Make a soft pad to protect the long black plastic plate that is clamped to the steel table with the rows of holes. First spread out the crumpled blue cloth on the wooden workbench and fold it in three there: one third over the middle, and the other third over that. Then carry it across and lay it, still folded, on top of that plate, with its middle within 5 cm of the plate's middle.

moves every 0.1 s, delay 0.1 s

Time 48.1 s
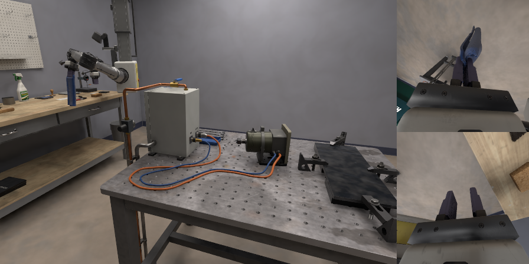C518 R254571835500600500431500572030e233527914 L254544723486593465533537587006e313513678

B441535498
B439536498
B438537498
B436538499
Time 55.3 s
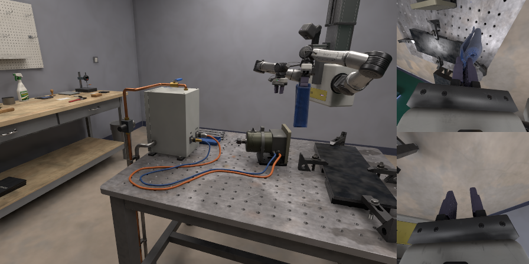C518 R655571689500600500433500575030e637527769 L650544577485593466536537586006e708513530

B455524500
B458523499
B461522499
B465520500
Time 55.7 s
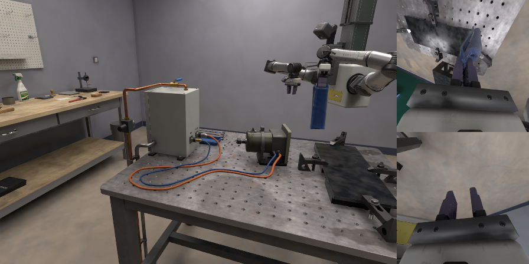C518 R676571681500600500433500575030e656527762 L672544569485593466536537585006e727513522

B469517500
B472515500
B475513500
B479511500
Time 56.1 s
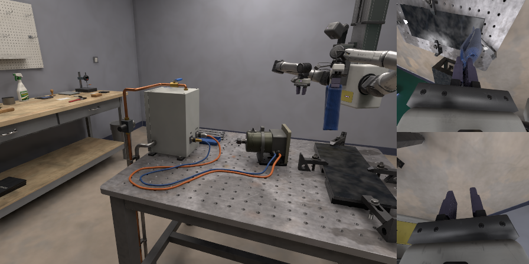C518 R689571676500600500433500575030e670527757 L684544564485593466536537585006e740513518

B484509500
B488507500
B491505500
hold
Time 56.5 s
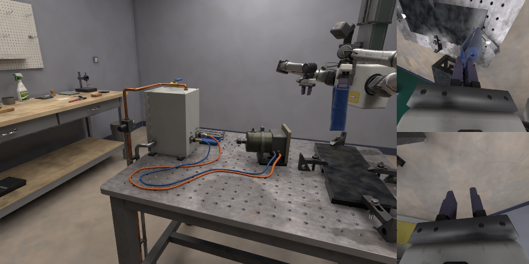C518 R693571674500600500433500575030e676527754 L689544562485593466536537585006e747513515

hold
hold
hold
hold
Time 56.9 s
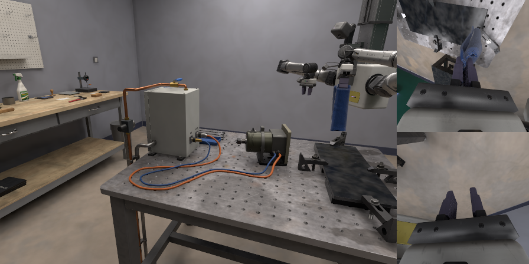C518 R693571675500600500433500575030e676527754 L689544563485593466536537585006e747513515

hold
hold
hold
hold
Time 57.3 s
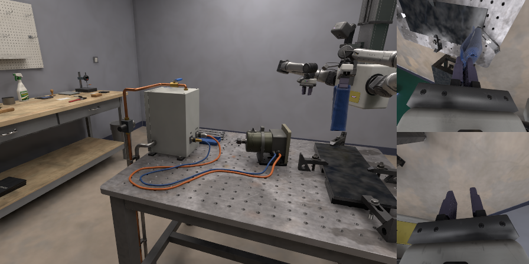C518 R694571674500600500433500575030e676527754 L689544562485593466536537585006e747513515

hold
hold
hold
hold
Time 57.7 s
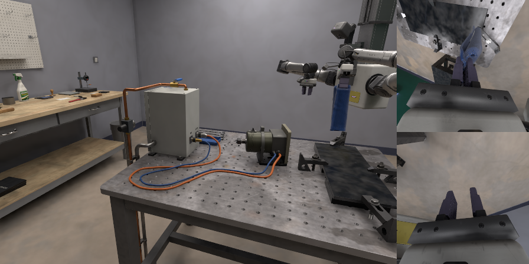C518 R694571674500600500433500575030e676527754 L689544562485593466536537585006e747513515

hold
hold
hold
hold
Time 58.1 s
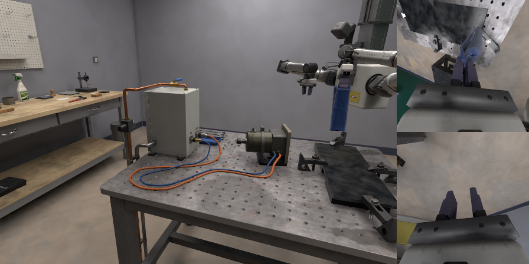C518 R694571674500600500433500575030e676527754 L689544562485593466536537585006e747513515

L499500497
L494503481498500501500
L489506463497499501500
L486508452496499501500
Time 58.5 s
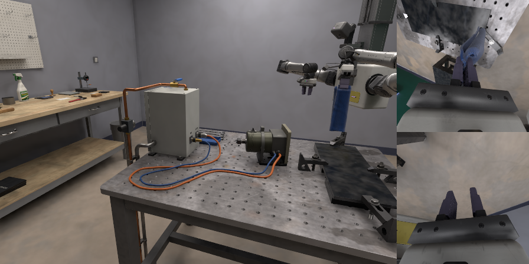C518 R694571675500600500433500575030e676527754 L687545555485592464535539585006e750517513

L484509448496499502500
L483509445496499502500e516514492
L483509445495499502500
L483508445495499502500
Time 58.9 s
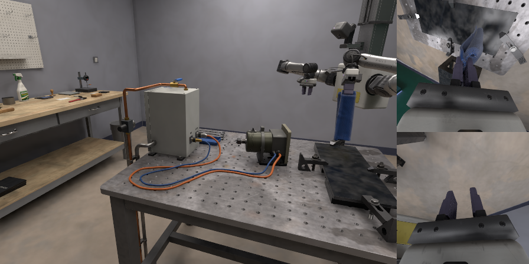C518 R694571674500600500433500575030e676527754 L680549532484590459533544583006e756523509

L484509445495499502500
L483508446495499502500
L483508445495498502500
L483508445495498502500
